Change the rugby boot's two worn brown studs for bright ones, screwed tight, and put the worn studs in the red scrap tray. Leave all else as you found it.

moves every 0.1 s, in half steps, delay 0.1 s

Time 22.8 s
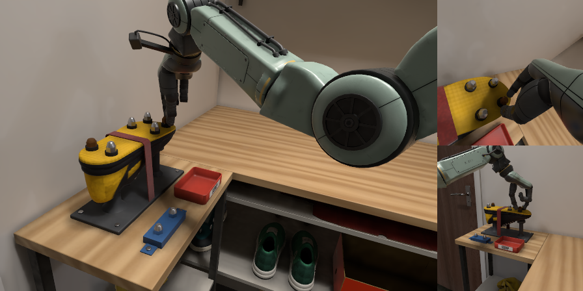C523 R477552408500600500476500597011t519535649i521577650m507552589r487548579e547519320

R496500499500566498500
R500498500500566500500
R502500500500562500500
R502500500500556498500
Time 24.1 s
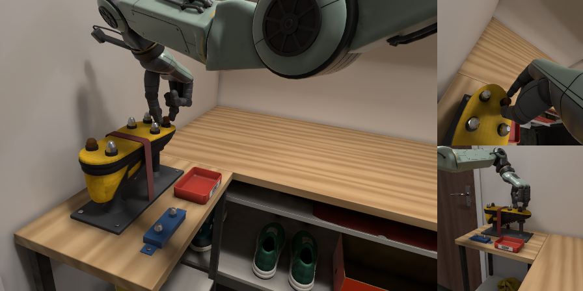C523 R476552407500600500557500582011t519534649i521577650m507552589r487548579e528498324

R500500502500498500500
R500500500t500504500i500497500
R500500498500498500500t500504500i500496500
R500500498500492500500t500499500
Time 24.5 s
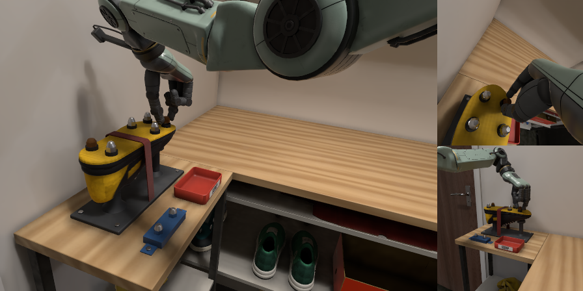C523 R476552408500600500556500583005t519539649i521575650m507552589r487548579e528498324

R500500500500474500500t500500499i500501500
R502502500500454500500t501505499i501496499m500500499
R502500500500440502500t501510497i501491497m501500496r500500497
R502500500500432502500t501513496i502488496r500500496
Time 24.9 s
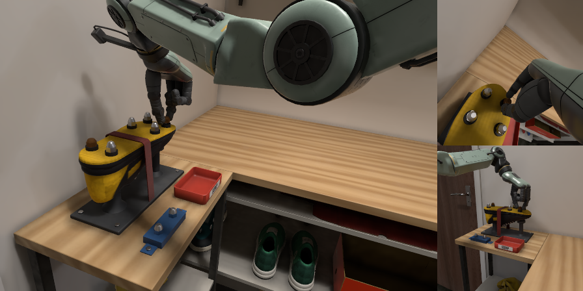C523 R476552407501600500538500593004t520540648i521574650m507552589r487548579e532506322

R500500500500428500500m500500496
R500500500500430500500t500511497m500500496r500500497
R502500502500432502500m500500496r500500497
R502498502500432502500m500500496r500500497
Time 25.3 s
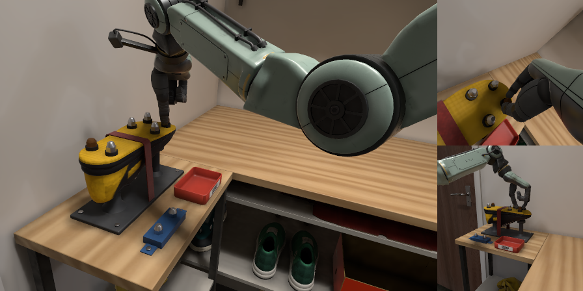C523 R476552407501600500485501599002t520541648i522573650m508552584r487548575e543517319

R500498502500432502500m500500496r500501497
R500500502498434502500m500500496r500501497
R502498502498434502500
R500498502498432502500m500501498r500501497
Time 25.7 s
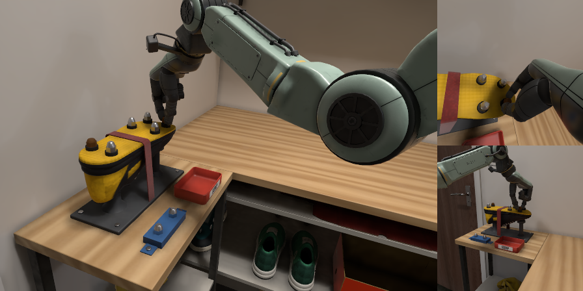C523 R476552407501600500443500582002t520541648i522572649m508553579r487549571e550519322

R500498502498430502500
R500498502498436502500
R500498502498462502500t502512497i501490497m500501499r499502499
R500496502
